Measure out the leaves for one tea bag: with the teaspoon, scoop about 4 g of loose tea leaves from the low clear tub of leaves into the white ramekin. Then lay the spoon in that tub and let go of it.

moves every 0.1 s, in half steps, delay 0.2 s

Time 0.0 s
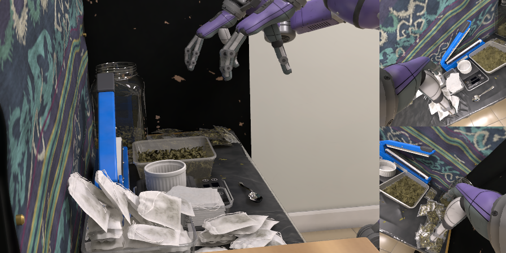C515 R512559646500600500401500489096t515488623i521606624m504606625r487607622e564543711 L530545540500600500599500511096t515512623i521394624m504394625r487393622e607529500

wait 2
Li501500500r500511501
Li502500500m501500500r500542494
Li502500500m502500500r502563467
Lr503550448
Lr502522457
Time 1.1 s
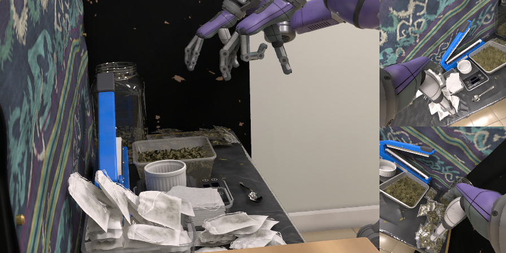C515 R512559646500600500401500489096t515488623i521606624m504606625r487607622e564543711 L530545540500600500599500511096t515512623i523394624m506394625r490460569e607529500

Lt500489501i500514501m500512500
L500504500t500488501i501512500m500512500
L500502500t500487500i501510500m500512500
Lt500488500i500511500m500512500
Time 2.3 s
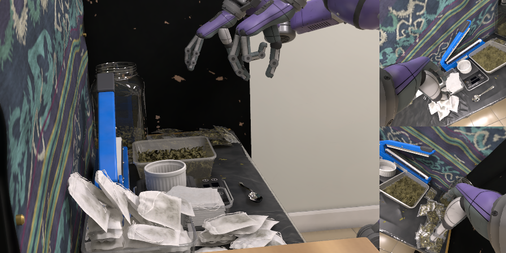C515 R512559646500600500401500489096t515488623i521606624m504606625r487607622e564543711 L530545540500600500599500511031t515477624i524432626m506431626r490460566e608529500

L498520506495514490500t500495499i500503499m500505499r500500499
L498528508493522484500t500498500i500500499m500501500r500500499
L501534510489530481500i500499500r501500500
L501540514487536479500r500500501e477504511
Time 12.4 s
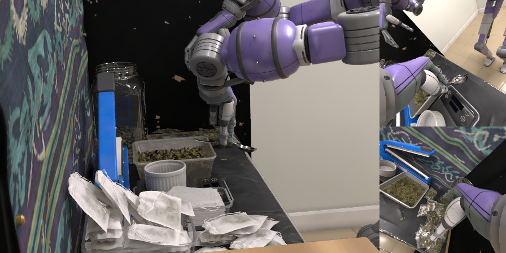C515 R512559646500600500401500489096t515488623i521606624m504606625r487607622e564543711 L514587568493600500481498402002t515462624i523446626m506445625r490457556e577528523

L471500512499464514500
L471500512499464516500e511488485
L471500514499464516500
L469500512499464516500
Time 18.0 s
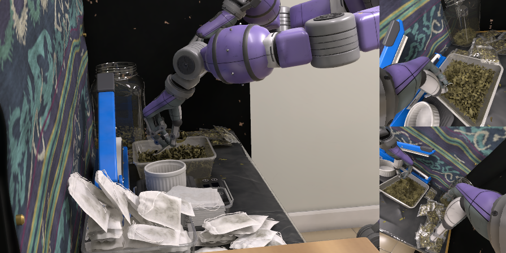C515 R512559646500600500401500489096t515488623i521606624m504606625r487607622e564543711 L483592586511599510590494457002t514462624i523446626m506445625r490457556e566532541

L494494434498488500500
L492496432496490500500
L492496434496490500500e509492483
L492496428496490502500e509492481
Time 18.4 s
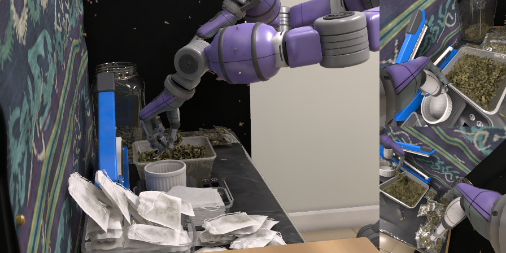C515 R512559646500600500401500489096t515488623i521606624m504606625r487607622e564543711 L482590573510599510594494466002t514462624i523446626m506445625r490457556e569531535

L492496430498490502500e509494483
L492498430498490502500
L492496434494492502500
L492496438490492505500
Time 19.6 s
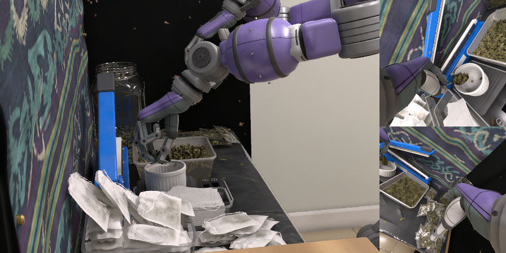C515 R512559646500600500401500489096t515488623i521606624m504606625r487607622e564543711 L479588546489596475597505475002t514462624i523446626m506445625r490457556e575526524

L505498510467508518500
L505496512469510518500
L507496514469510518500
L507496518467512518500
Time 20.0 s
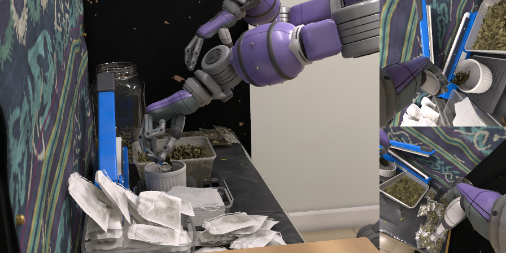C515 R512559646500600500401500489096t515488623i521606624m504606625r487607622e564543711 L479587547475586455594511468002t514462624i523446626m506445625r490457556e576525524

L507498518467512518500
L507498516469512518500e498506504
L507498516469512518500
L505498518467512516500
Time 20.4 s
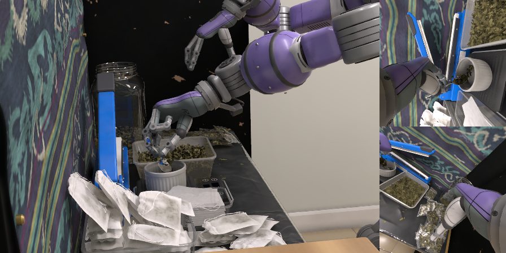C515 R512559646500600500401500489096t515488623i521606624m504606625r487607622e564543711 L480586550460569440589515458002t514462624i523446626m506445625r490457556e576528524

L507500518467512516500
L507498518467514518500
L507498514469512518500
L507500514471512516500
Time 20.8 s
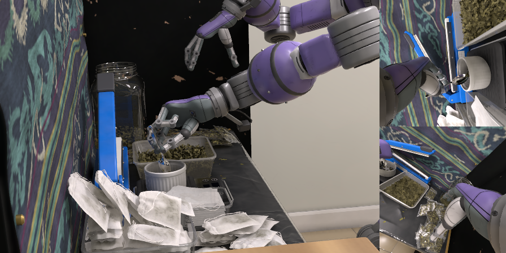C515 R512559646500600500401500489096t515488623i521606624m504606625r487607622e564543711 L481585553449551431584514448002t514462624i523446626m506445625r490457556e575530525

L505500510481508509500
hold
L500498500498500502500
hold
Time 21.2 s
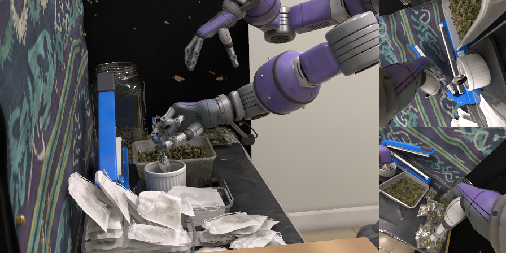C515 R512559646500600500401500489096t515488623i521606624m504606625r487607622e564543711 L482584556438532428578512438002t514462624i523446626m506445625r490457556e574533526

hold
L496478500512492493500e496478500
L494458502523484489500e492464502
L489446515529478484500
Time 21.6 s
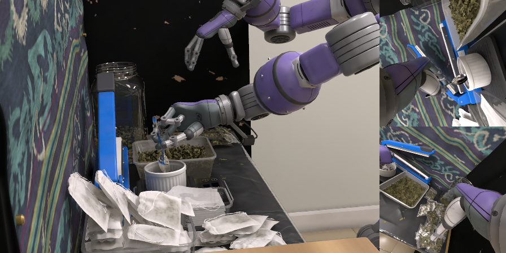C515 R512559646500600500401500489096t515488623i521606624m504606625r487607622e564543711 L482583555438531428578512439002t514462624i523446626m506445625r490457556e574533527

L490462529527480482500
L479478551519482485500
L474500572511482485500
L469510588507484486500e452504597
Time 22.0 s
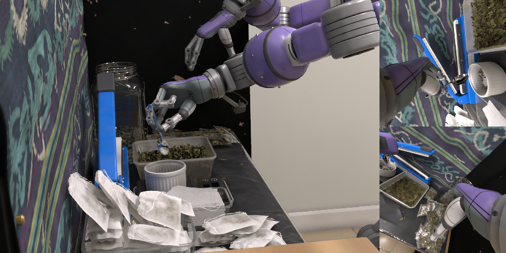C515 R512559646500600500401500489096t515488623i521606624m504606625r487607622e564543711 L480575559453551428587514453002t514462624i523446626m506445625r490457556e572526529

L469514588507486486500e458506603
L471516584507488486500e466512604
L475524576505490488500e478518598
L483540555503500492500e488524567
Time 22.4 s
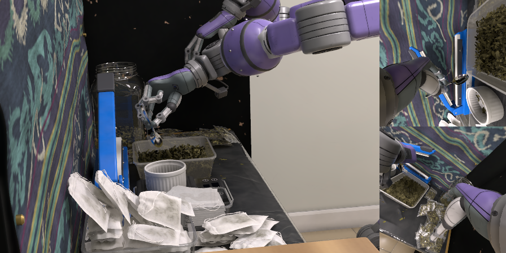C515 R512559646500600500401500489096t515488623i521606624m504606625r487607622e564543711 L474577576468560427593506464002t514462624i523446626m506445625r490457556e563527547

L492552533502508496500
L499556516502512500500
L503556514504512500500
L505542514504508498500
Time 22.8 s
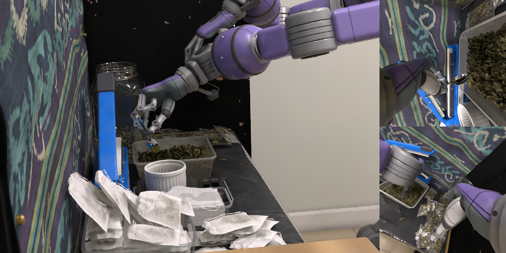C515 R512559646500600500401500489096t515488623i521606624m504606625r487607622e564543711 L472586587471563428593502464002t514462624i523446626m506445625r490457556e560531562

L509530515506502496500
L509522517512500495500
L509524515519500491500
L507524514525500486500
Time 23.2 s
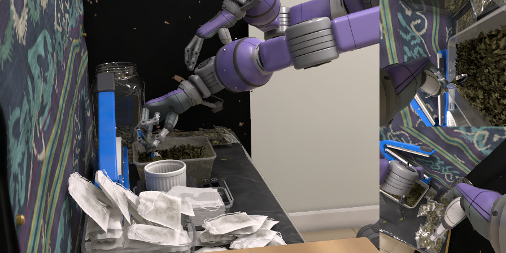C515 R512559646500600500401500489096t515488623i521606624m504606625r487607622e564543711 L473594590469566432592501460002t514462624i523446626m506445625r490457556e560537563

L507520512529500484500
L507518512533500484500
L507516510535500482500e501500484
L505516510533500482500
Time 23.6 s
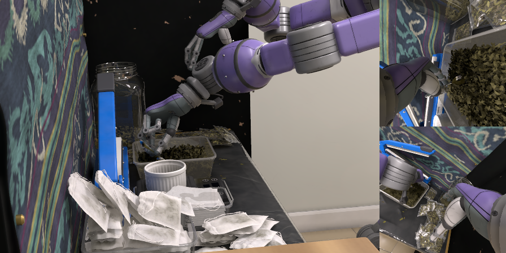C515 R512559646500600500401500489096t515488623i521606624m504606625r487607622e564543711 L475599593476580445592500460002t514462624i523446626m506445625r490457556e561538561

L505512510533500482500
L507516514535500482500
L507512512535500482500
L509514511533500482500
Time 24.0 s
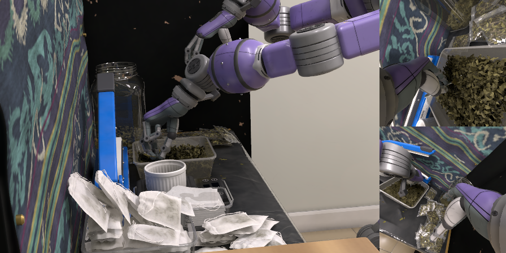C515 R512559646500600500401500489096t515488623i521606624m504606625r487607622e564543711 L476603596487593466592498460002t514462624i523446626m506445625r490457556e562539558

L507510512533500482500
L505506512533500482500
L505500510533500484500
L502486506525500486500
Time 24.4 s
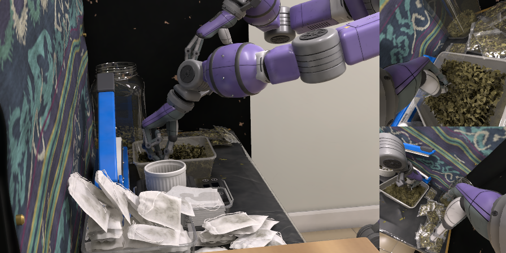C515 R512559646500600500401500489096t515488623i521606624m504606625r487607622e564543711 L478606600500599489591496459002t514462624i523446626m506445625r490457556e563542557

L502476502517500491500
L500468500512500495500
L500468496508500496500
L498468496506500496500
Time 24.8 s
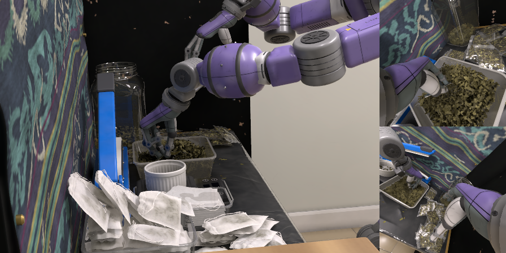C515 R512559646500600500401500489096t515488623i521606624m504606625r487607622e564543711 L479603602508599506591495458002t514462624i523446626m506445625r490457556e563543557

L498470498506500496500
L498480498
hold
hold
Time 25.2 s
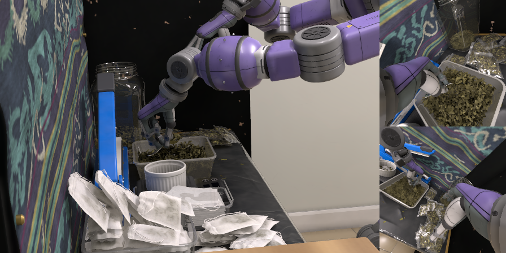C515 R512559646500600500401500489096t515488623i521606624m504606625r487607622e564543711 L479596601511599510590494458002t514462624i523446626m506445625r490457556e563541556

hold
hold
hold
hold
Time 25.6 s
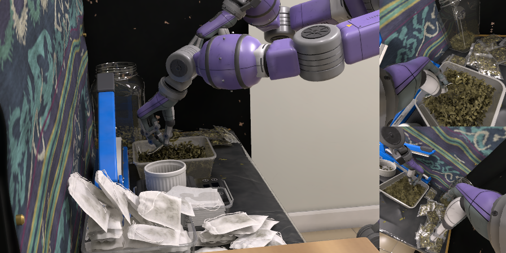C515 R512559646500600500401500489096t515488623i521606624m504606625r487607622e564543711 L479596601511599510590494458002t514462624i523446626m506445625r490457556e563540556

hold
hold
L503494478500496500500
L503486458500492500500e508488459
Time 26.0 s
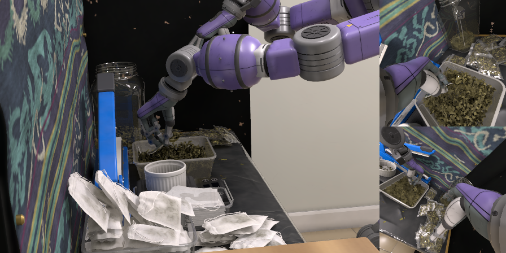C515 R512559646500600500401500489096t515488623i521606624m504606625r487607622e564543711 L479596601511599510590494458002t514462624i523446626m506445625r490457556e563540556

L502482442500490502500
L501482444500492502500
L501484444500492500500
L500484440498492500500
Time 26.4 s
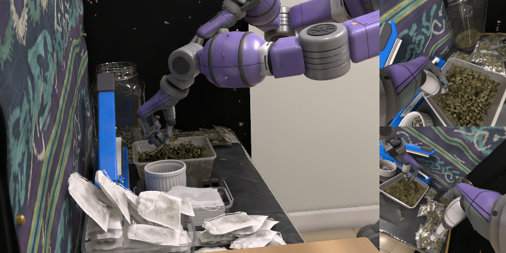C515 R512559645500600500401500489096t515488623i521606624m504606625r487607622e564543711 L479594594510599511592495462002t514462624i523446626m506445625r490457556e564539549

L500488436498492500500
L500492436498492500500
L500494434498492500500
L500496432498494500500
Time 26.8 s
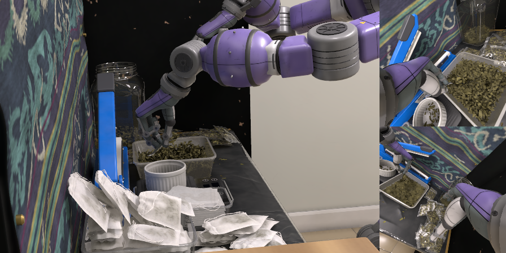C515 R512559646500600500401500489096t515488623i521606624m504606625r487607622e564543711 L479591580509599510595495468002t514462624i523446626m506445625r490457556e567538542

L500496430498494500500
L498498430498494500500e511490477
L498496430496494500500
L498496430496496502500
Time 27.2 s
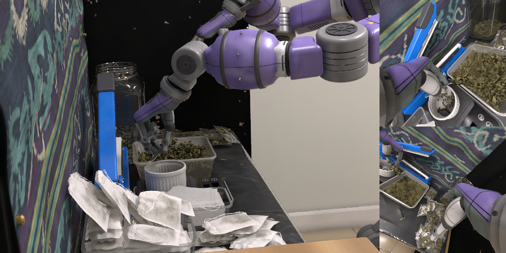C515 R512559646500600500401500489096t515488623i521606624m504606625r487607622e564543711 L479590566508599509596495472002t514462624i523446626m506445625r490457556e569537536

L500496432496496502500
L500498434492494504500
L499496454483496509500
L501496478473500516500
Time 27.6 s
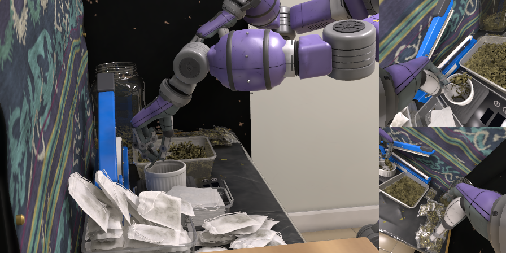C515 R512559646500600500401500489096t515488623i521606624m504606625r487607622e564543711 L479589552507600507597495476002t514462624i523446626m506445625r490457556e571536532

L504496494467504518500
L504498500465504520500
L502496504467504520500
L502496506467504520500e507492488
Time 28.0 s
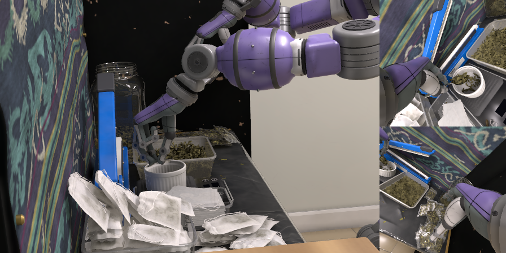C515 R512559646500600500401500489096t515488623i521606624m504606625r487607622e564543711 L479588546496599488597501476002t514462624i523446626m506445625r490457556e575535526

L504498508467504518500
L505498510467506518500
L505498512467508518500
L505498512469510518500
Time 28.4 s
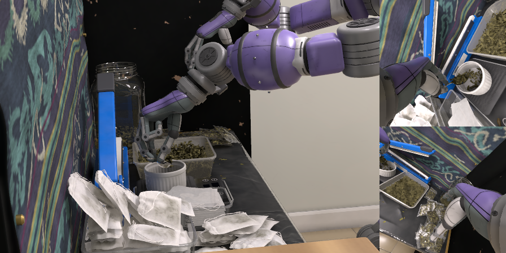C515 R512559646500600500401500489096t515488623i521606624m504606625r487607622e564543711 L479587546483593468596508473002t514462624i523446626m506445625r490457556e577534523

L507498514469510518500
L507498516467512518500
L507496518467512518500
L507498518467512518500
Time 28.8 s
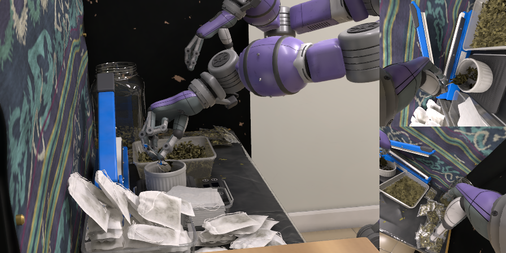C515 R512559646500600500401500489096t515488623i521606624m504606625r487607622e564543711 L479586549467579447592514463002t514462624i523446626m506445625r490457556e578536523

L507498518469512518500
L507498518469514518500e498508504
L507498516467514518500
L507498516467512518500
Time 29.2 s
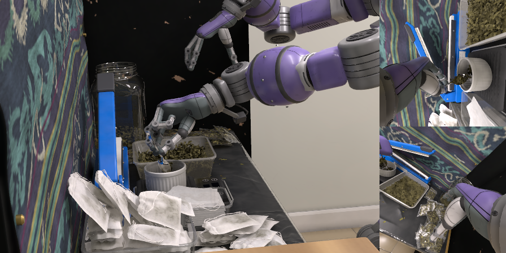C515 R512559646500600500401500489096t515488623i521606624m504606625r487607622e564543711 L480585552453560435586515452002t514462624i523446626m506445625r490457556e578539523

L507500516469512518500
L507498516471512516500
L504500508481508511500
L502500502492502504500
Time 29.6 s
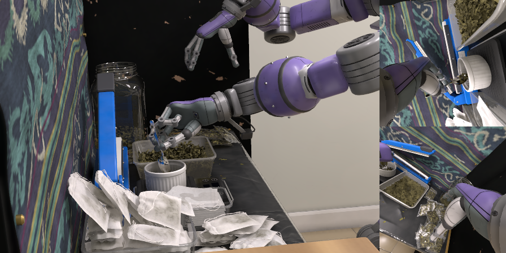C515 R512559646500600500401500489096t515488623i521606624m504606625r487607622e564543711 L481584555440537429579514441002t514462624i523446626m506445625r490457556e578541524

hold
hold
hold
hold
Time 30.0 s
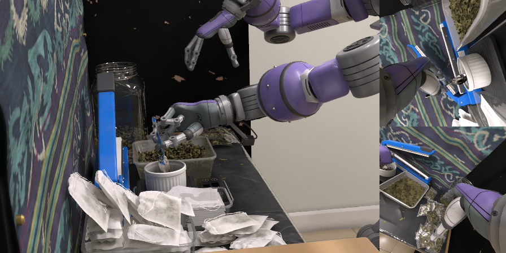C515 R512559646500600500401500489096t515488623i521606624m504606625r487607622e564543711 L482583556438531428578513438002t514462624i523446626m506445625r490457556e579543524

hold
L498478500512492493500
L494456504523484487500
L491446519527482482500e477462513
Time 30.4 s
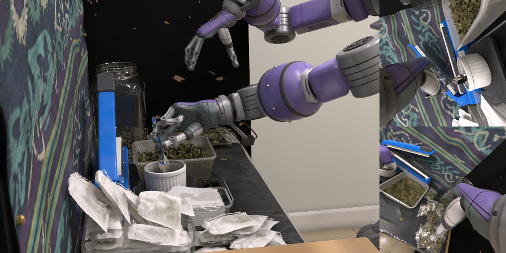C515 R512559646500600500401500489096t515488623i521606624m504606625r487607622e564543711 L482583556438531428578513438002t514462624i523446626m506445625r490457556e579543524

L490462537525486480500e472468526
L484482561517496481500e465478542
L479502579511504481500e461490556
L477514588507508482500e462498562
